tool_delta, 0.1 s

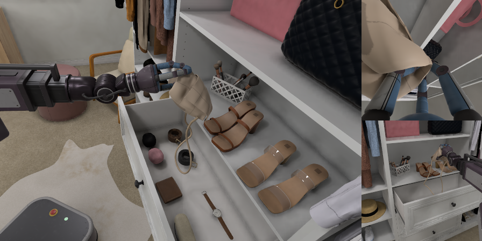R 49 311 589, 96 -24 16, -23 -97 -4, 0, tips 0 -9 148, 6 4 149, -4 5 148. Camera 917, 7 65 76, 99 -10 0

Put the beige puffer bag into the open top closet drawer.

R473501505499495499552t500534475i461477460m537477461
